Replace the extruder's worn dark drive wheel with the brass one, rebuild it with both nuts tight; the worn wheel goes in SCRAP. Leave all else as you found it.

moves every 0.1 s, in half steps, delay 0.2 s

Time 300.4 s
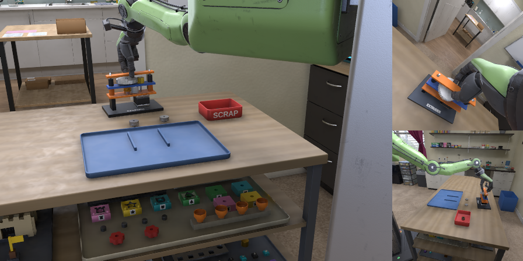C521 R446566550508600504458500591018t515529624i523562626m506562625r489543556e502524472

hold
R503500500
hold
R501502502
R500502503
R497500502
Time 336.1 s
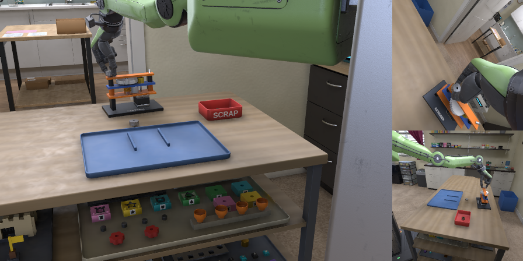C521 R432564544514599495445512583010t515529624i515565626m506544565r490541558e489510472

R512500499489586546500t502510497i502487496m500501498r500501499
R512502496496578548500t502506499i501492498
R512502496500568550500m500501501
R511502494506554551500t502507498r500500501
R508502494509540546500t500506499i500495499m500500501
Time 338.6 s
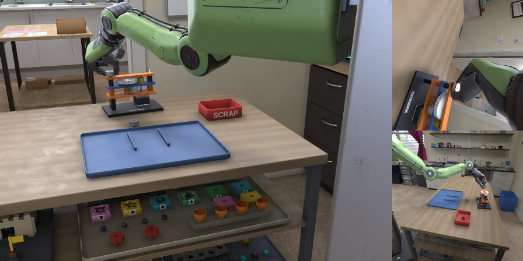C521 R433564543520573566402512517010t516530624i515566626m507543570r490540562e501535462

R500498500496504501500m500500497
R500498503478522504500m500500497r500501497
R498496507460540510500m500500497
R497496510452556516500t500510497i502486496r500501498
R501496512451566522500t500509498i502488497m500501498r500501498
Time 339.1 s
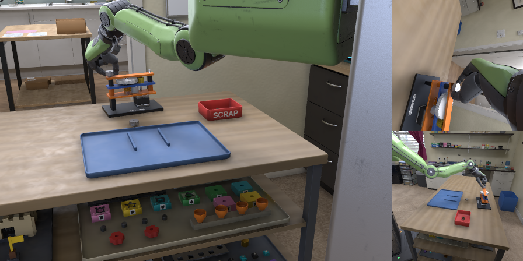C521 R433564543524580556404512525010t515530624i515566626m507543565r490541558e499532463

R504496512456574528500t500505499i501493498r500501499
R506496511460582533500t501507499i501491498r500502499
R508498507466586538500t502509497i502490497m500501500
R509498506474590539500t503511497i502488497
R510500503481590542500t503512496i502487496
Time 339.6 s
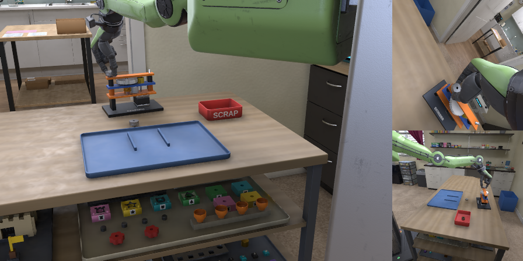C521 R433564544515599496444512582012t514529624i515566625m507545563r490543556e489510472

R508500501489586546500t503513497i502486496
R509500498496580548500
R509502496501570552500t503514496
R508504494506556551500
R508502494508540547500t502510498i501491498
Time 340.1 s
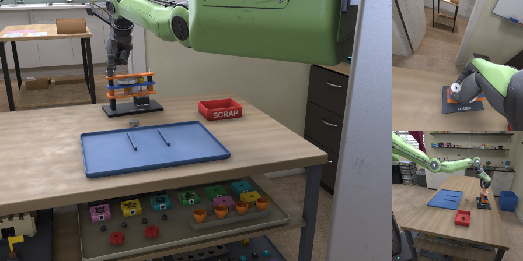C521 R434564544469595491507512599011t514529624i515564625m507545563r490543556e496521470

R505502496506522531500t501503500i500497500
R499500498502504506500t500499500i500501500
R492498503495480474500t500497500i500502500
R488496507490456447500t500496500i500503500
R485496506494434439500t500495500i500504500
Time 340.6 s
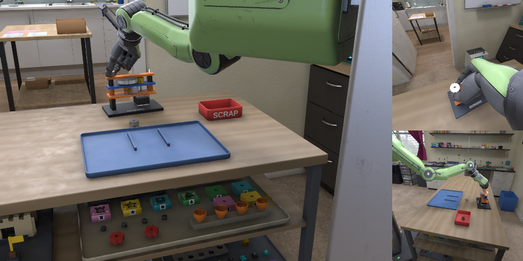C521 R434564543451587501523511597014t513527624i515566625m507545563r490543556e504532467

R487496502501418442500t501496500i500504500m500499505r500498504
R492496499509406446500m500498507r500499505
R492498496517400450500t501499500m499498508r500499505
R494500492525400454500t501500500m499500506r500499506
R494502489535402456500t501506500i500495500m499501504r500498506
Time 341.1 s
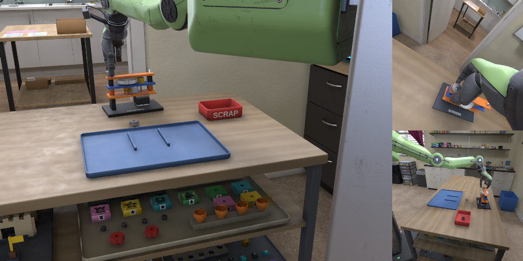C521 R433564544504599489461511591020t514522624i515571625m507543569r490542560e491513472

R496504488544410462500t501505500
R500504487549418468500t500505500i500494500
R503506488554428475500t500504500i500497500m500500501
R503506488551440482500t500501500i500497499
R503504490534464489500t501504499i501492498m500500499r500500498
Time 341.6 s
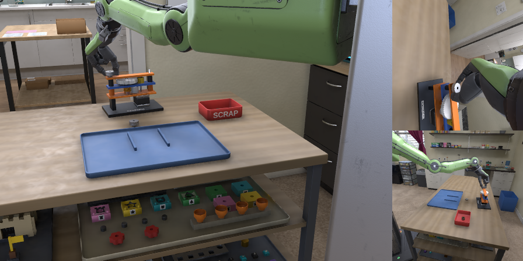C521 R433564543526583549406511531013t515528624i515568626m506544574r490540566e496528465

R502502499510490497500t501509497i502487496m500500497r500500497
R501498504484516505500t501512496i502484495
R498496507464538509500m500500497r500500497
R499494508454554515500t500511497i502485496m500500497r500500497
R500494510451566522500t501512497m500500497
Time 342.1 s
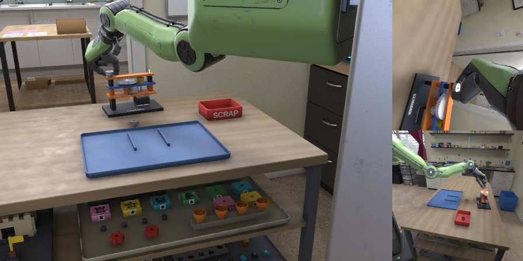C521 R432564543525581552405512528010t515529624i515566625m506544571r490540563e497529464

R503494510453574528500m500500497r500500497
R506494511457582532500
R507496510466586538500m500500497r500501497
R509498506474590539500
R511498504481590542500t502511497i501489497m500500497r500501498
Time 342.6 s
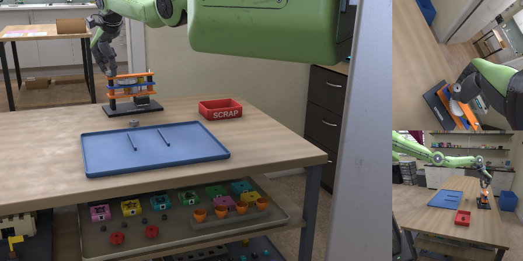C521 R432564543519598501436512576011t515529624i515565625m506544567r490540559e489511471

R511500502488588544500t502509498i501490498m500501497r500501498
R512500499495580546500t502505499i501495499r500501499
R512502496500570550500i501495499m500501500r500501500
R511504494506558551500m500500501
R508504494509544548500t501505499i500496499
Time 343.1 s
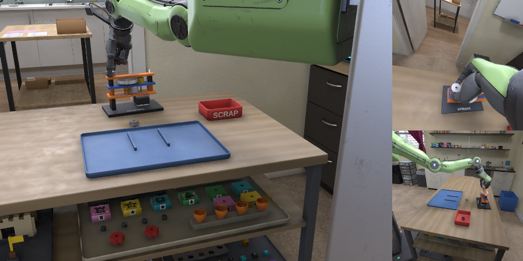C521 R433564544466594493511511599012t515528624i516565625m506545563r490542556e499525469

R505502496507524532500t500502500i500499500
R500500497502506509500t500499500i500501500m500500499
R494498502495482476500t500498500i500502500
R488496507490458450500t500497500i500503500
R485494506493436440500t500496500i500504500
